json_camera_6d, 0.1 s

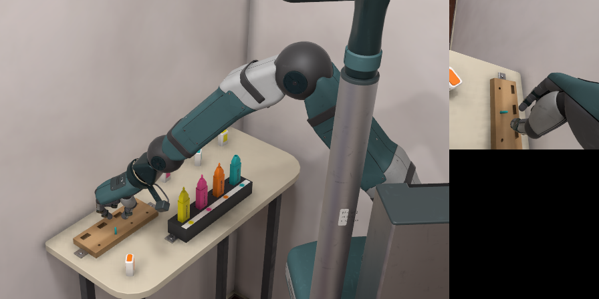R -237 143 1587, -4 59 81, -100 1 -5, 8, tips 15 30 124, 15 64 125, 6 44 74. Base. Camera 1083, 3 -83 -56
{"arm": {"position": [-0.237, 0.143, 1.587], "rotation": [0.039, 0.810, -0.585, -0.998, 0.008, -0.055], "gripper": 0.008, "thumb": [0.015, 0.030, 0.124], "index": [0.015, 0.064, 0.125], "middle": [0.006, 0.044, 0.074]}, "base": [0.000, 0.000, 0.000]}

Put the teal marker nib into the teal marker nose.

{"arm": {"position": [-0.240, 0.153, 1.589], "rotation": [0.049, 0.815, -0.578, -0.998, 0.012, -0.069], "gripper": 0.008, "thumb": [0.015, 0.031, 0.124], "index": [0.015, 0.064, 0.125], "middle": [0.006, 0.044, 0.074]}, "base": [0.000, 0.000, 0.000]}
